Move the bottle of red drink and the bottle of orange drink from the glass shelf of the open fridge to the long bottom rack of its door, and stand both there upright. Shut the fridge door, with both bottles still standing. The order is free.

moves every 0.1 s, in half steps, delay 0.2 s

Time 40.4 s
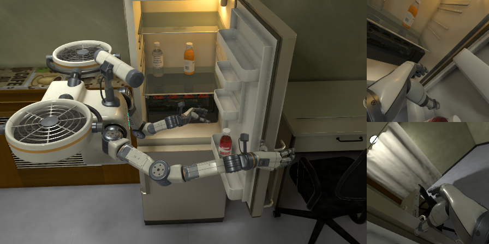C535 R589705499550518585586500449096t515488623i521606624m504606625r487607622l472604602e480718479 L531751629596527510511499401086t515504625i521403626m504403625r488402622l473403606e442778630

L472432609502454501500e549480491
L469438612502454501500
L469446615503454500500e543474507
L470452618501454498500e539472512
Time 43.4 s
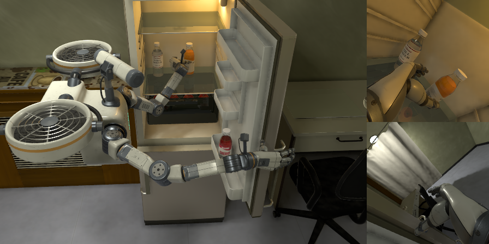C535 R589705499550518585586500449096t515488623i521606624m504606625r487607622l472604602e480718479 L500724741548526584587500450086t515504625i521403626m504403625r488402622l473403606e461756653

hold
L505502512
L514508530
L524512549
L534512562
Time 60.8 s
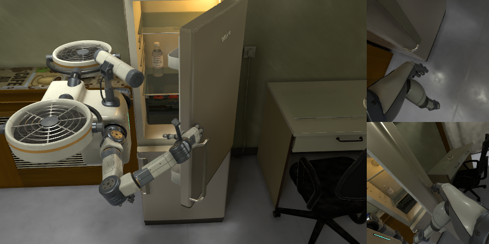C535 R495705528454539579586500550096t515475616i521619616m504619618r487620613l472617593e440716455 L413900609482587453446452431087t515504624i521402625m504402625r488402622l472402605e414781623

R425500594500470500500
R434500604500480500500e558514517
R443500609500488500500e566508524
R452500614500496500500
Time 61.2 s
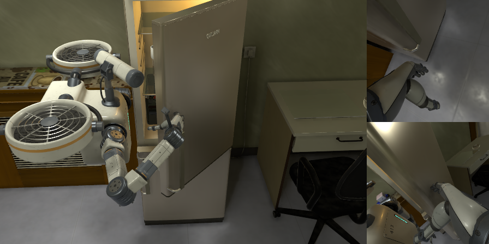C535 R477705546436541565571500570096t515475616i521618616m504619618r487620613l472617593e446718457 L413900609482587453446452431087t515504624i521402625m504402625r488402622l472402605e414781623

R461500616500504500500
R468498619500508500500
R473498620500510500500
R479500623502512501500
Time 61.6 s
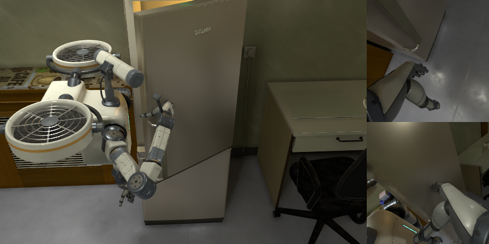C535 R467705571434541563570501572096t515475616i521618616m504619618r487620613l472617593e463719464 L413900609482587453446452431087t515504624i521402625m504402625r488402622l472402605e414781623

R485500625503514500500i500501500e572422591
R489500623501514498500e562420604
R493500614500512500500 Le505500504
R498498602502512501500
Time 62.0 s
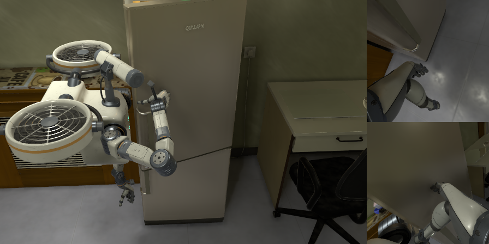C535 R462705598439541568574500567096t515475616i521619616m504619618r487620613l472617593e482707481 L413900609482587453446452431087t515504624i521402625m504402625r488402622l472402605e414781623

R502498585
R503498565500508500500
R504498548
R505498535
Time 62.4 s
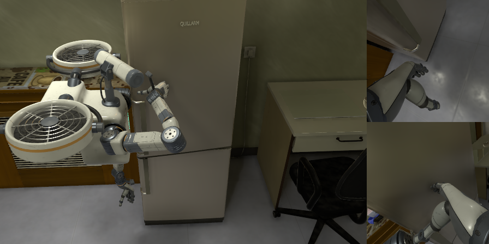C535 R461705618442541571578501563096t515475616i521619616m504619618r487620613l472617593e491698504 L413900609482587453446452431087t515504624i521402625m504402625r488402622l472402605e415782624

R503500528
R502500523
R500500518
R501500511
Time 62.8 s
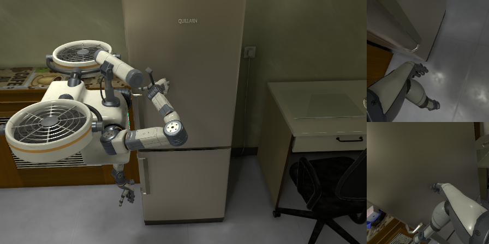C535 R462705625444541572579501562096t515475616i521619616m504619618r487620613l472617593e493697513 L413900609482587453446452431087t515504624i521402625m504402625r488402622l472402605e415782624

hold
hold
hold
R510502482500502500500
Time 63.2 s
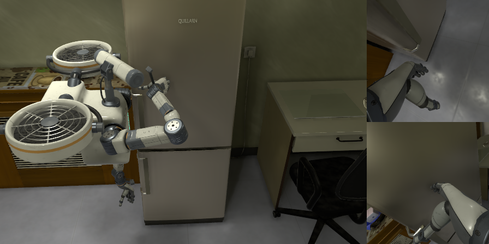C535 R462705627444541572579501561096t515475616i521619616m504619618r487620613l472617593e493697516 L413900609482587453446452431087t515504624i521402625m504402625r488402622l472402605e415782624

R522504461500506500500
R541508438501510498500
R558516424501512498500
R572522417500516500500e470522395
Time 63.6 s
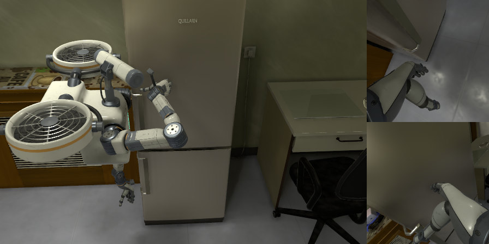C535 R465705622446541574581500559096t515475616i521619616m504619618r487620613l472617593e493698511 L413900609482587453446452431087t515504624i521402625m504402625r488402622l472402605e415782624

R579526417499518502500e461522400
R580528423500516500500e458526413
R576528433500516500500e459524430
R561522449500514500500
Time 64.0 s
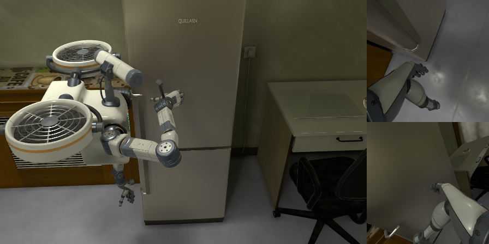C535 R481710604456541580588500548096t515475616i521619616m504619618r487620613l472617593e486704490 L413900609482587453446452431087t515504624i521402625m504402625r488402622l472402605e415782623

R541516466500510500500
R521508484
hold
R500500500
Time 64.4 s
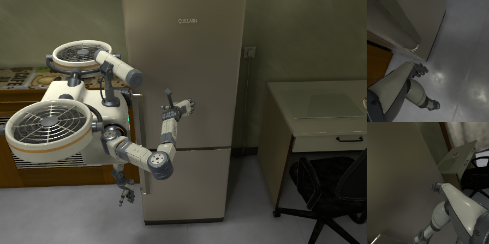C535 R493715594463540584592500540096t515475616i521619616m504619618r487620613l472617593e479708478 L413900609482587453446452431087t515504624i521402625m504402625r488402622l472402605e415782624

hold
hold
hold
hold
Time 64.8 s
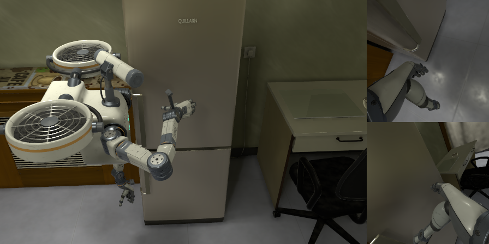C535 R493715594463540584592500540096t515475616i521619616m504619618r487620613l472617593e479708478 L413900609482587453446452431087t515504624i521402625m504402625r488402622l472402605e415782624

hold
hold
hold
hold
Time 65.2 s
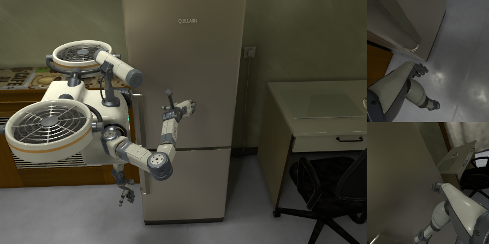C535 R493715594463540584592500540096t515475616i521619616m504619618r487620613l472617593e479708478 L413900609482587453446452431087t515504624i521402625m504402625r488402622l472402605e415782624

hold
hold
hold
hold
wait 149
done
